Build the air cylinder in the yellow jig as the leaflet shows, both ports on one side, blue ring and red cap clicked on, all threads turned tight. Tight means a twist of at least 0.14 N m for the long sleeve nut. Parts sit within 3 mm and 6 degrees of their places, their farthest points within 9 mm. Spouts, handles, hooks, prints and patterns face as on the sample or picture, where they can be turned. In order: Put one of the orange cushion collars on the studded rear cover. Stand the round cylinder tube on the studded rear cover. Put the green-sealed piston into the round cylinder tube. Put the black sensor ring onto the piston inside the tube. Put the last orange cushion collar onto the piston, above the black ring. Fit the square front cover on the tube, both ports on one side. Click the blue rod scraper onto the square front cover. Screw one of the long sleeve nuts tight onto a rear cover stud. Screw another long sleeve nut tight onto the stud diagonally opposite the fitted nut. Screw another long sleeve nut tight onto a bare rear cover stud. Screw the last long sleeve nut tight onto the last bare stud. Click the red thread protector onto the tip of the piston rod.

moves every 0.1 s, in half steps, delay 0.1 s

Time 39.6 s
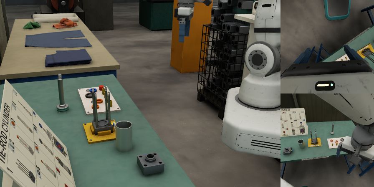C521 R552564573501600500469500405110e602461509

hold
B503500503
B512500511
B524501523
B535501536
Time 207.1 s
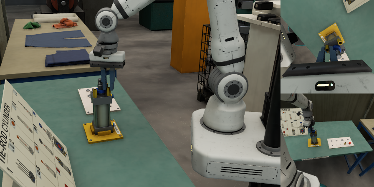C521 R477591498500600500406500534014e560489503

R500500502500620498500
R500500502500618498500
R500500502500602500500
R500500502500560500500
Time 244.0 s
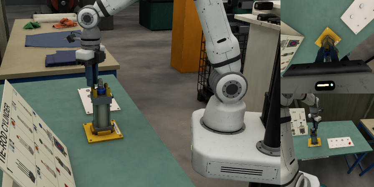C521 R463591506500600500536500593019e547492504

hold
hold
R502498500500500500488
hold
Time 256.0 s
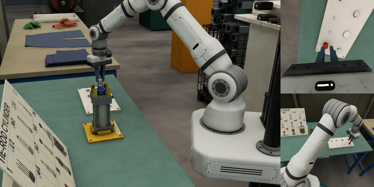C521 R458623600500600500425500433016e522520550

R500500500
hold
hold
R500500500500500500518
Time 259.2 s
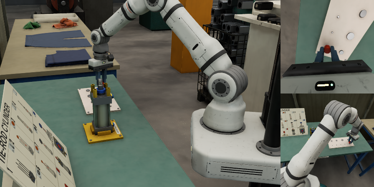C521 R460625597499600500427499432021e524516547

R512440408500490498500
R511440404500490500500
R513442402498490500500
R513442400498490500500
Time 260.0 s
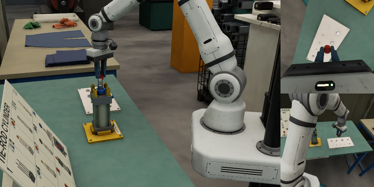C521 R464602559499600501436500423021e540497523

R511448400498490500500
R513448398500490500500
R515448398500490500500
R513450398498490498500
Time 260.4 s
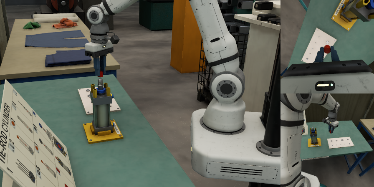C521 R466591539500600501442500419021e549492513

R512452396498490498500
R512454396498490500500
R513458398500490500500
R513464402498490500500
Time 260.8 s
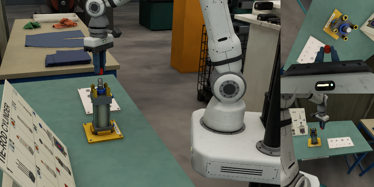C521 R468582518500600500448500415021e556489506

R509480418498492500500
R507496441498494500500
R504506467
hold
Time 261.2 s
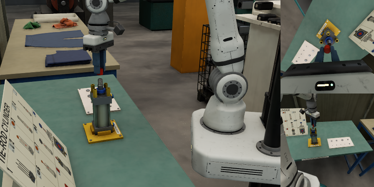C521 R470578503500600500452500412021e559489504

hold
hold
hold
R500506500
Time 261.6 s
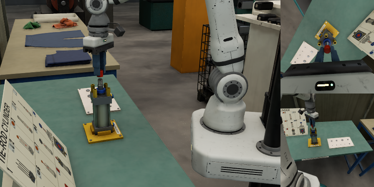C521 R470579502500600500452499412021e559489504

R500512500
R500520500
R500524500
R500526500
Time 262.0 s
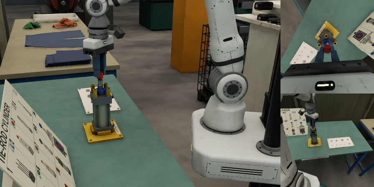C521 R470582502500600500452500412021e557489504

R500522500
R500520500
R500518502
R500520502
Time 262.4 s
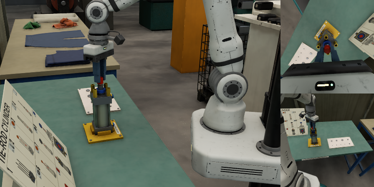C521 R470586502499600500452499412021e556489504

R500526502
R500522500
R502520500
R500514500
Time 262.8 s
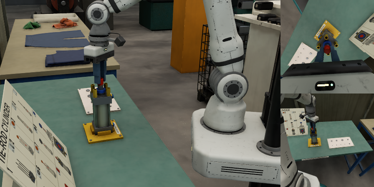C521 R470587502499600500452499412021e556489504

R500508500
hold
hold
hold
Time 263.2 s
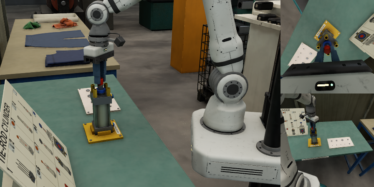C521 R470587502499600500452499412021e556490504

R500500500500500500500
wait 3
R500500500500500500510
R500500500500500500508
hold
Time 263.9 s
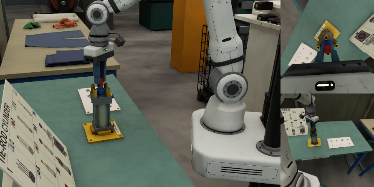C521 R470587502499600500452500412021e556490504

hold
hold
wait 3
R500482500500500498500
R502462500
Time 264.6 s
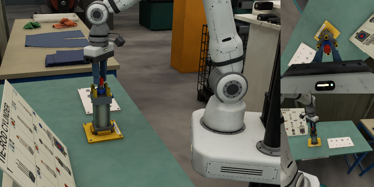C521 R470587502499600500452500412029e556489504

R510438503
R521424506
R529422509
R531434509
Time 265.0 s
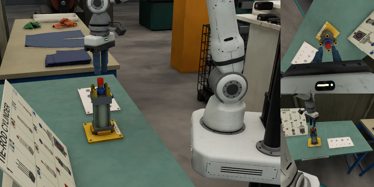C521 R473574503500600500452500412029e564488504

R525460507
R517484506
R508500503
hold
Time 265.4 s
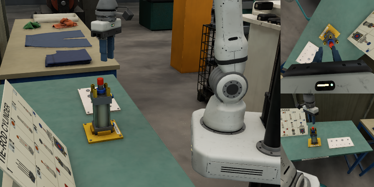C521 R477567504500600500452500412029e569487504

hold
hold
hold
hold
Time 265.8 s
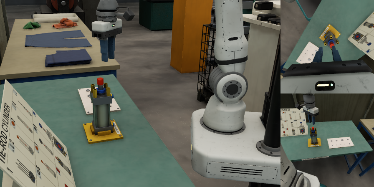C521 R477567504500600500452500412029e569487504

hold
hold
hold
hold
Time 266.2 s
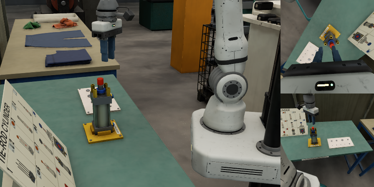C521 R477567504500600500452500412029e568487504

done
